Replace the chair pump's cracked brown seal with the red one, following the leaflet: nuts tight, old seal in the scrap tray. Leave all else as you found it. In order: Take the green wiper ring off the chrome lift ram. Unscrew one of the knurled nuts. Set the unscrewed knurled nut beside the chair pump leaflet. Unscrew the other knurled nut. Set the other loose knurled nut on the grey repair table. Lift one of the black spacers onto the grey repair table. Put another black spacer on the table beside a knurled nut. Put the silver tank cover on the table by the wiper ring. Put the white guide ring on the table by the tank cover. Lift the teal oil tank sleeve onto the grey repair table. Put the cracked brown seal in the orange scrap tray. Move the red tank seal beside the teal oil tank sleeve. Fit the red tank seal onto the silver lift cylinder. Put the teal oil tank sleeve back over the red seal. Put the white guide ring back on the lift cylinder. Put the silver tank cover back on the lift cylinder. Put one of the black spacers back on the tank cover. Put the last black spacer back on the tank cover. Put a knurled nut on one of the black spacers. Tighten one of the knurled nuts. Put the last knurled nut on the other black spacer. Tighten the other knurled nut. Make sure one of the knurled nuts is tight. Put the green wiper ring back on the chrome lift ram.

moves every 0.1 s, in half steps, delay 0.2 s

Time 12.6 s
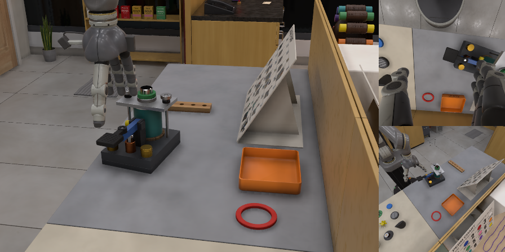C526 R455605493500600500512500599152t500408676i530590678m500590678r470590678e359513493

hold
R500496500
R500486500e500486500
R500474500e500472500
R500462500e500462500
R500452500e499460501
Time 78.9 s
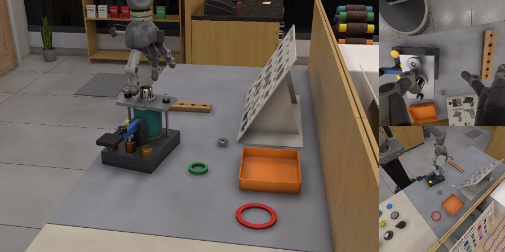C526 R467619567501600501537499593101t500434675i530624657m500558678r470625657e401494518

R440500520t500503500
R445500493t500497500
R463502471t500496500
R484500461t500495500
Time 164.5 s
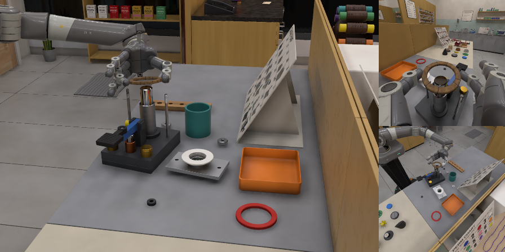C526 R468612551520518404402500479085t500444676i530595676m500552678r470594676e361581589

hold
R509486495503494500500
R521474487507488502500
R535474476511486503500
R551482467514482506500
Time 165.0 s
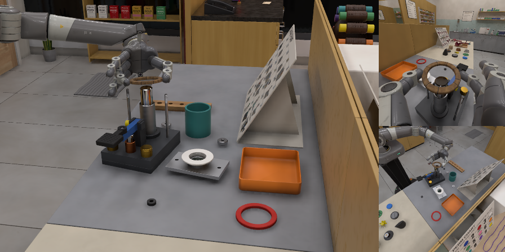C526 R469612550521518404402500479085t500444676i530595676m500552678r470594676e361580589

R559490463515480508500
R557496462514478506500
R557502462514478506500
R560506462514478509500
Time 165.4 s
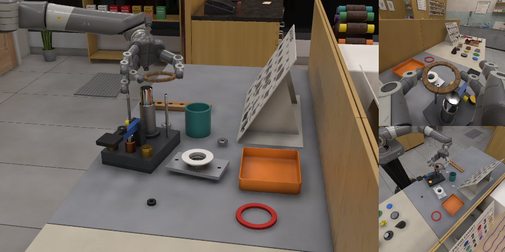C526 R480608544532529410406499466085t500444676i530595676m500552678r470594676e361573589

R561508464514478509500
R559512463514478509500
R556516463512478511500
R556520463512478511500
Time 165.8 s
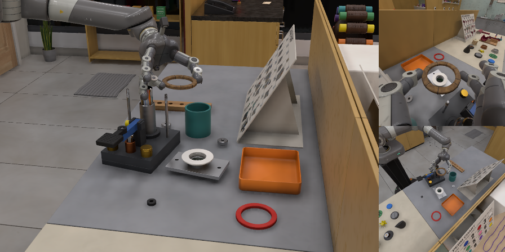C526 R492609537542539418412497453085t500444676i530595676m500552678r470594676e366565588

R559522463511478512500
R557522465509478513500
R557522465511478515500
R557522465511478515500
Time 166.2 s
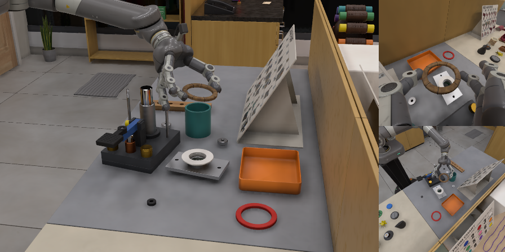C526 R507613528551550430422494438085t500444676i530595676m500552678r470594676e375555585

R557522465509478513500
R557524465508478515500
R557524465508478515500
R559524463508476515500
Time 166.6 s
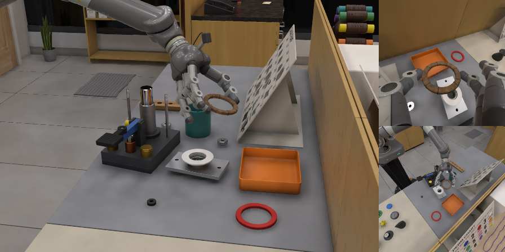C526 R519619520555560442433490426085t500444676i530595676m500552678r470594676e389545576

R559522463506476516500
R557522465503478516500
R558522466503478516500
R557524468503478516500
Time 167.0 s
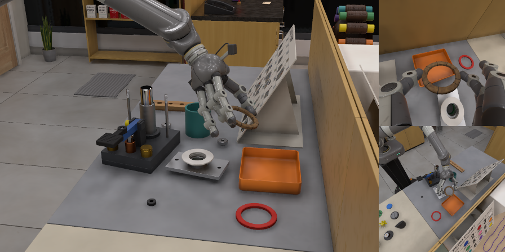C526 R532625513556569454448486416085t500444676i530595676m500552678r470594676e405536561

R548524470504480513500
R538522476502482511500
R526520484501486507500
R515518489501492504500
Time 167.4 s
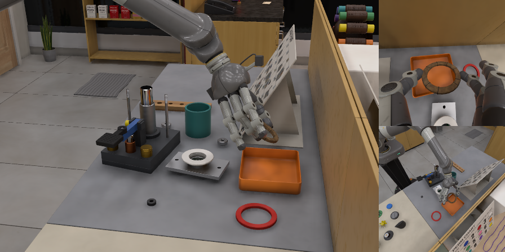C526 R544630506554576463463482409085t500444676i530595676m500552678r470594676e419535545

R506512495501496504500
R501502499501498501500
hold
hold
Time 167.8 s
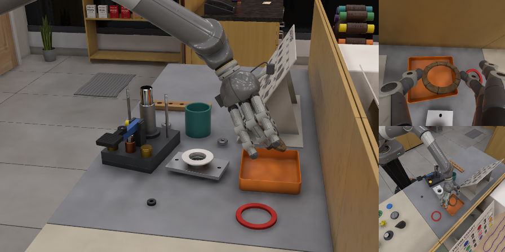C526 R548634503552578467470480407085t500444676i530595676m500552678r470594676e424537538

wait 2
R500500500
R500512500
R500532500
R500550500
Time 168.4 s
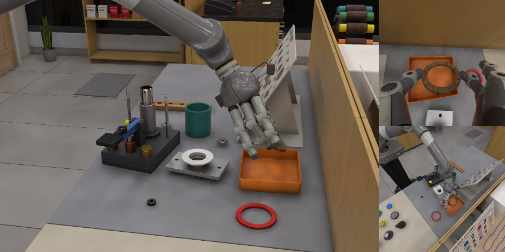C526 R548634503552579467470481406085t500444676i530595676m500552678r470594676e424537538

R500558500e513532496
R500556500
R500546500
R497536500
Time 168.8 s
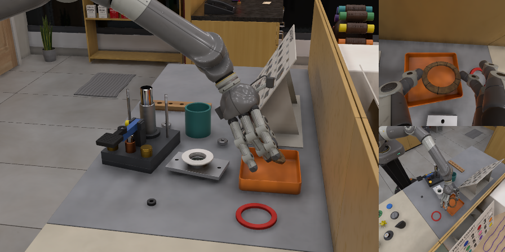C526 R548644503552579467470481406085t500444676i530595676m500552678r470594676e426543538

R497526500
R500514500
hold
hold
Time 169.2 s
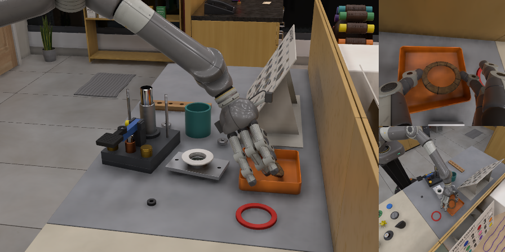C526 R548653503552579467470481406085t500444676i530595676m500552678r470594676e427548538

hold
R499500499t500505500m500492499
Rt500499500m500499500
R500500500t500498500m500501500
Rt500497500m500503500
Rt500497501m500503500
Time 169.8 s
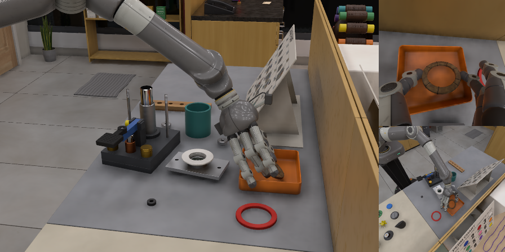C526 R548653503552579467470481406087t500442676i530595676m500553678r470594676e428549538

hold
Rt500496500i500510495m500507500r500510495
Rt500494500i500517491m500509500r500517491
R500492500i500517490r500517490
